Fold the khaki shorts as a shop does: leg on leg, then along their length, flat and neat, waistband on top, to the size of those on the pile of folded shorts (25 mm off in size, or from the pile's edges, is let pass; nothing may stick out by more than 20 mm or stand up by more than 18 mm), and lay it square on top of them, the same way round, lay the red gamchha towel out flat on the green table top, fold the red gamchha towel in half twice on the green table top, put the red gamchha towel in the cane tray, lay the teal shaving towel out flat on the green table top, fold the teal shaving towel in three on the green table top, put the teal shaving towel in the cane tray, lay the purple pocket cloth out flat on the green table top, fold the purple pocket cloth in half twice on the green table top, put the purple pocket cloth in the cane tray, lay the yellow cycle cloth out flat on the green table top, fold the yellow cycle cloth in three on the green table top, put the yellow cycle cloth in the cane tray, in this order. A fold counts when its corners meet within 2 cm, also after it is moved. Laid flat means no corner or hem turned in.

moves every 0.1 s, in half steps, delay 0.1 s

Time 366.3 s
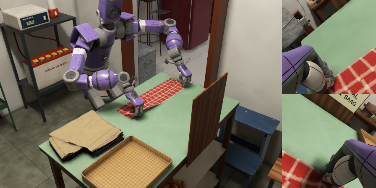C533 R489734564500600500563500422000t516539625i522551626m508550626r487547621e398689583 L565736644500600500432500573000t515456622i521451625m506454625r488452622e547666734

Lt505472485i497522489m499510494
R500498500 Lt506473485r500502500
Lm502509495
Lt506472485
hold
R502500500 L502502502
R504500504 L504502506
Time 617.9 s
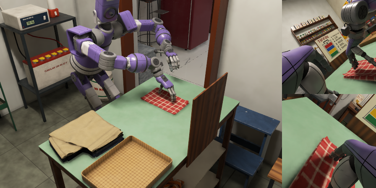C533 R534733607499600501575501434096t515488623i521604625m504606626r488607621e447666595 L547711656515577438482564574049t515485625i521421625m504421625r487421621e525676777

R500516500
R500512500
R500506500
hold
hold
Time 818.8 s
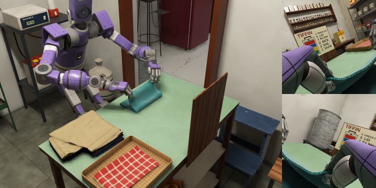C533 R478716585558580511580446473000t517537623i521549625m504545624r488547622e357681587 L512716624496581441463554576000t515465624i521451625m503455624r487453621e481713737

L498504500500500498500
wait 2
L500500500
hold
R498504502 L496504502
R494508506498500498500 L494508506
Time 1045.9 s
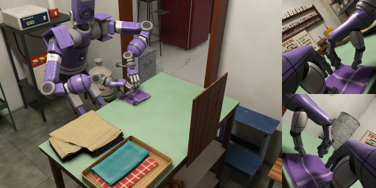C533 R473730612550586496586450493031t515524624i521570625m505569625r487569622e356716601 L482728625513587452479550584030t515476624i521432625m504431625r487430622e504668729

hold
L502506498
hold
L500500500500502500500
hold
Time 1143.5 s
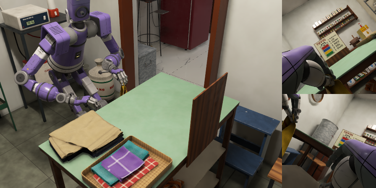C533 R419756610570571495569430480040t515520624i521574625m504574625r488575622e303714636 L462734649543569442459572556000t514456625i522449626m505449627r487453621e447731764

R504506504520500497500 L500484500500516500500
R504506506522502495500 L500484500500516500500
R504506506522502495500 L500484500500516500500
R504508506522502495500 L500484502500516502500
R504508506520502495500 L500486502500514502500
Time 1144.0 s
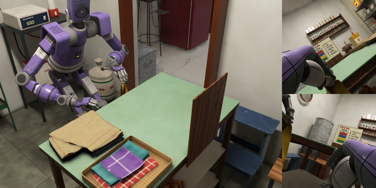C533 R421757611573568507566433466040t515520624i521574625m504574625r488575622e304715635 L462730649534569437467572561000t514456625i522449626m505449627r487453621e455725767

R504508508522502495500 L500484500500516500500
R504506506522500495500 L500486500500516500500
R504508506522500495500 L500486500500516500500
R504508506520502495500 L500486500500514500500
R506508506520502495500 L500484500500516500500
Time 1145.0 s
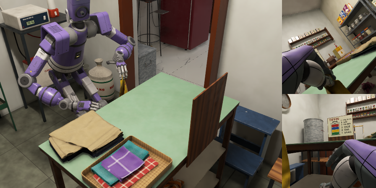C533 R423761616580553528558444441040t515520624i521574625m504574625r488575622e308718634 L461722649515569430486572568000t514456625i522449626m505449627r487453621e470710772

R505510510522502497500 L502486500500518500500e530460504
R505508510522502495500 L502486500500516500500e526462502
R505508510520502495500 L500486500500516500500
R507508510520502495500 L500486500500518500500
R507510510522502495500 L500486500500518500500
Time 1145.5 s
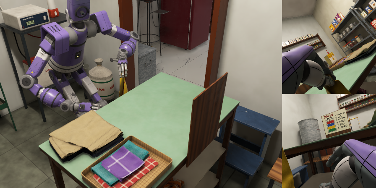C533 R425763618582544536555454430040t515520624i521574625m504574625r488575622e310720635 L460719649504569428496572569000t514456625i522450626m505449627r487453621e477701773

R505510510522500495500 L502484500500518500500
R505508512522500495500 L500486500500518500500
R507508512522502495500 L500486500500518500500
R507508512522502497500 L500486500500518502500
R507508512522502497500 L502486502500516500500
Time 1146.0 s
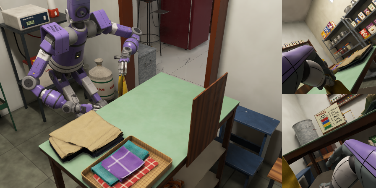C533 R427764621585532543552466422040t515520624i521574625m504574625r488575622e313722636 L460715649493569428507572569000t513456625i522450626m505449627r487453621e482691772

R505508512520502495500 L500488500500516500500
R507506512520502495500 L500488500500518500500
R507506514522502495500 L502488500500518500500
R507508514522500495500 L502488500500516500500
R507508514520500495500 L500488500500516500500
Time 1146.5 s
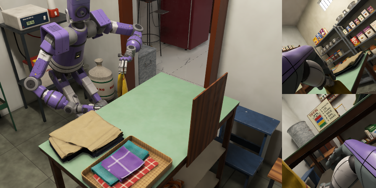C533 R428766625586519546550479416040t515520624i521574625m504574625r488575622e315724637 L460712649482569430517572567000t513456625i522450626m505449627r487453621e485685770

R507506514520502495500 L500486500500518500500
R507506516522502495500 L500488500500518500500
R507508516522502497500 L500488500500518500500e505496490
R509506515522502497500 L500488500500518500500e503504490
R509506515520502495500 L500490500500516500500
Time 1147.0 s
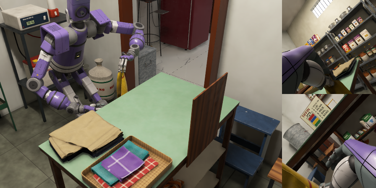C533 R430767629588507548548493413040t515520624i521574625m504574625r488575622e318727639 L460709649471569434528572563000t513456625i522450626m505449627r487453621e487683768

R507504514516500495500 L500490500500512500500
R505504510512500497500 L500492500500510500500
hold
R500500502502500500500
R500500500
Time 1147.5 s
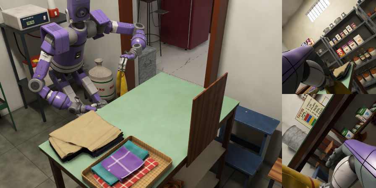C533 R431768631588500548548500412040t515520624i521574625m504574625r488575622e319728640 L459708649467569436532572561000t513456625i522450626m505449627r487453621e488683766

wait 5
R504498504500496500500t500501500i500498500m500498500r500499500
R510494505500492500500t500504500m500499500
R519492509500488500500t500501500m500499500
R523490513500486500500t500505500i500498500m500499500
R525490517500482500500t500499500i500500501
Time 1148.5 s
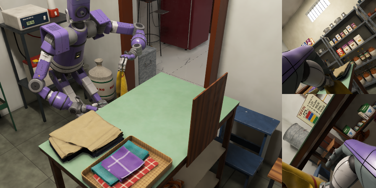C533 R434766633585500553553500415036t515522624i521573625m504573625r488574622e322727636 L459708649467569436532572561000t513456625i522450626m505449627r487453621e488683766

R525490517500482500500
R527490514500482500500i500501500
R525492517500484500500m500501500
R525492519500486500500
R525494519500490500500
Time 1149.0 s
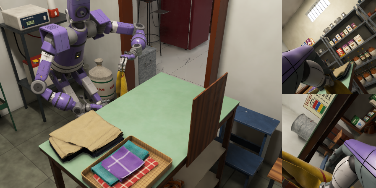C533 R440764637576500565565500424037t515521624i521573625m504573625r488574622e328726629 L459708649467569436532572561000t513456625i522450626m505449627r487453621e488683766

R525494519500492500500
R525494521500494500500
R523496521500496500500
R521498523500496500500
R521500523
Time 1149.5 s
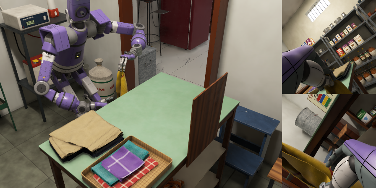C533 R446763643572500569569500428037t515521624i521573625m504573625r488574622e333728628 L459708649467569436532572561000t513456625i522450626m505449627r487453621e488683766

R521500523
R515502519
R511500513
R506500508
hold
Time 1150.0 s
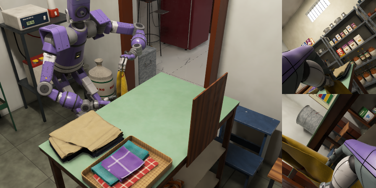C533 R451763647571500570570500429037t515521624i521573625m504573625r488574622e336730631 L459708649467569436532572561000t513456625i522450626m505449627r487453621e488683766

hold
hold
hold
hold
hold
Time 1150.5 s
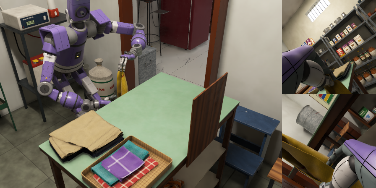C533 R451763647571500570570500429037t515521624i521573625m504573625r488574622e336730631 L459708649467569436532572561000t513456625i522450626m505449627r487453621e488683766

hold
hold
hold
hold
hold
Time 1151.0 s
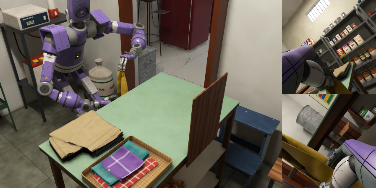C533 R451763647571500570570500429037t515521624i521573625m504573625r488574622e336730631 L459708649467569436532572561000t513456625i522450626m505449627r487453621e488683766

hold
hold
hold
hold
hold
hold
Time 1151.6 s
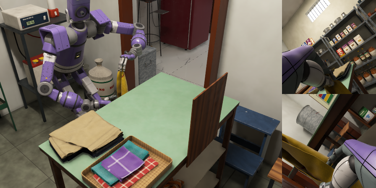C533 R451763647571500570570500429037t515521624i521573625m504573625r488574622e336730631 L459708649467569436532572561000t513456625i522450626m505449627r487453621e488683766

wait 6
Rt500503500i500496500m500496500r500496500
Rt500504500i500495500m500495500r500495500
Ri500495500r500495500
Rt500503500i500495500m500495500r500495500
Rt500503500i500495500m500495500r500495500
Rt500503500i500495500m500495500r500495500
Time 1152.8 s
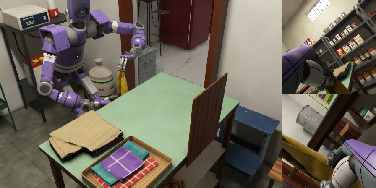C533 R451763647571500570570500429026t515525624i521566625m504567625r488567622e336730631 L459708649467569436532572561000t513456625i522450626m505449627r487453621e488683766

Rt500503500i500495500m500495500r500495500
Rt500503500i500495500m500495500r500495500
Rt499504500i500495500m500495500r500495500
Ri500495500m500495500r500494500
Rt500504500i500495500m500495500r500494500
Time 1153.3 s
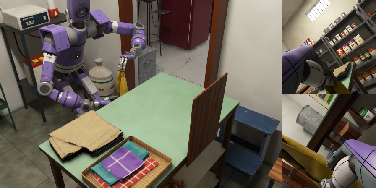C533 R451763647571500570570500429014t515530624i521559626m504559625r488560622e336730631 L459708649467569436532572561000t513456625i522450626m505449627r487453621e488683766

Rt500504500i500494500m500495500r500494500
Rt500504500i500494500m500495500r500494500
Rt500504500i500494499m500495500r500494500
Rt500504500i500494499m500495500r500494500
Rt500504500i500495499m500495500
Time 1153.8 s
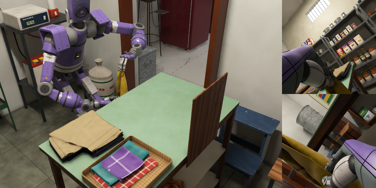C533 R451763647571500570570500429001t515535624i521551625m504552625r488550622e336730631 L459708649467569436532572561000t513456625i522450626m505449627r487453621e488683766

Rt500505500m500495500
Rt500506500
Rt500506499m500498499
Rt502521492i499489495m501494496
Rt504533485i498481491m501490494
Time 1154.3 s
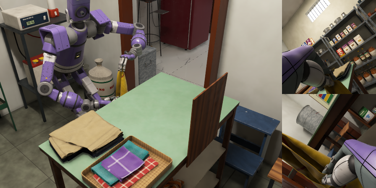C533 R451763647571500570570500429000t515535626i521549625m504548626r488547622e336730631 L459708649467569436532572561000t513456625i522450626m505449627r487453621e488683766

Rt505539480i497478488m501488493
hold
Ri497477488
hold
hold
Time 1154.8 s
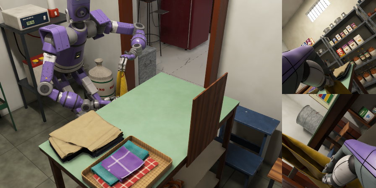C533 R451763647571500570570500429000t515537625i522550626m505547625r488547622e336730631 L459708649467569436532572561000t513456625i522450626m505449627r487453621e488683766

hold
hold
R502500500
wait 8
R502500500
hold
hold
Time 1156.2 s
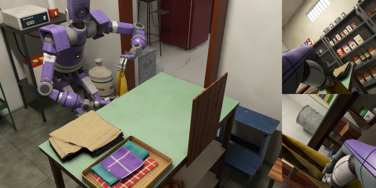C533 R451763647571500570570500429000t515537625i522550626m505547625r488547622e336730631 L459708649467569436532572561000t513456625i522450626m505449627r487453621e488683766

hold
hold
hold
R496498496496500504500 L502500502502498504500
R492494492490500507500 L504500504505494510500e494508508
R489486487487500511500 L506500508507490516500
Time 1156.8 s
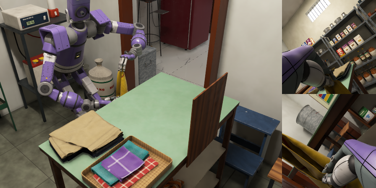C533 R451763647571502570570500429000t515537625i522550626m505547625r488547622e334729630 L460708650466569436530572562000t513456625i522450626m505449627r487453621e487683767

R487482483483500513500 L509500512507488520500
R485480479481500515500 L513500513507486520500e487508521
R485480479481502513500 L513502513509486519500e487510523
R485478479481502513500 L513504513509486521500e487508521
R485478479481500515500 L515504513507484522500e489502519
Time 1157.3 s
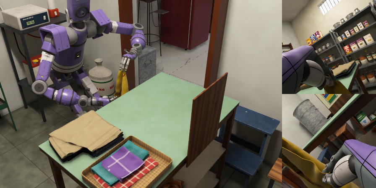C533 R447759642571522567570497428000t515537625i522550626m505547625r488547622e327724626 L462708652462568437511570570000t513456625i522450626m505450627r487453621e485685772

R485476477481500515500 L515504513507484520500e487502521
R485476477481500515500 L515508515509486519500e487504521
R485474477481500513500 L515508515509486519500e487504521
R485472477481500513500 L515510515509486521500
R487470477481500515500 L515510513507486522500
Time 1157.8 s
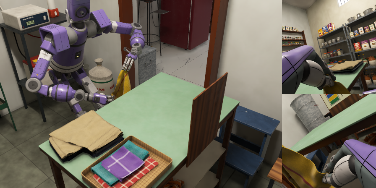C533 R443753636566542562570494429000t515537625i522550625m505547625r488547622e322717620 L466709656458566437489565575000t513456625i522450626m505450627r487453621e482685778

R489468477481500515500 L517512513507486520500
R489466477481500515500t505537481 L517516513509484519500e489502517
R489464479481500515500 L515518513509484519500e489504515
R491464479481500513500 L513518511509486521500e491502513
R493462480481500513500 L513518509509486521500e494498508
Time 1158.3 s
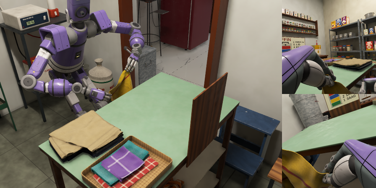C533 R440745630559561553571491430000t514537625i522549625m505547625r488547622e320708612 L470713659455562436468555577000t513456625i522450626m505450627r487453621e479686781

R495464480481500515500 L512518507509486519500e496498506
R495462480481500515500 L512520505509484519500
R497462482481500515500 L510516505507484520500
R499462484481500515500 L510516503507486520500
R501462486481500515500 L508518502509486521500
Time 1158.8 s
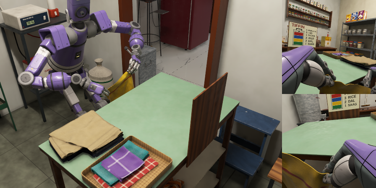C533 R438736624550576541572489431000t514537625i522549625m505547625r488547622e322700605 L473717661452559435449542575000t514456625i522450626m505450627r487453621e479684782

R501464486481500515500 L508516498509486521500
R501466488481500515500 L506514498509486519500
R503466488481500515500 L506514498509486519500
R505468490481502513500e535490482 L506514498509486519500
R505468490481500513500e539492484 L506514498509486519500
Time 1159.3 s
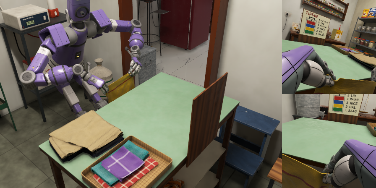C533 R438728620539588526573487433000t514537625i522549625m505547625r488547622e330698601 L474721660450555433433525571000t514456625i522450626m505450627r487453621e482679780

R506474492485500511500e533496488 L506510498507488516500e511482489
R504480494488500509500 L504508498505490512500e509486489
hold
R500498500498500502500 L500502500502498502500
R500500500
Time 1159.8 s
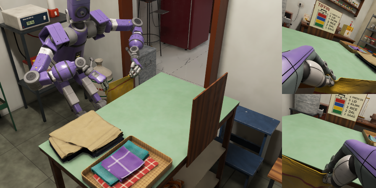C533 R438723618533593517574486434000t514537625i522549625m505547625r488547622e335697599 L475723660449553432426514566000t514456625i522449626m505450627r487453621e484676778

hold
hold
hold
hold
hold
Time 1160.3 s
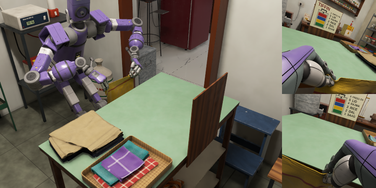C533 R438723618532593517574486434000t514537625i522549625m505547625r488547622e335697599 L475723660450553432426514566000t514456625i522449626m505450627r487453621e484676778

hold
hold
hold
hold
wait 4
R510500493502500502500 L510502493502500502500
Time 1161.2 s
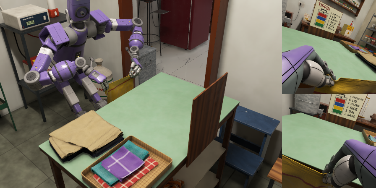C533 R438723618532593517574486434000t514537625i522549625m505547625r488547622e335697599 L475723660450553432426514566000t514456625i522449626m505450627r487453621e484676778

R519502483 L519502485504500502500
R532502472504500504500 L530502472506500502500
R540504466504500506500 L538502466510500503500
R544504461506500508500 L544504461510500503500e531460442
R544506461506500508500 L546504461510498503500e527462444
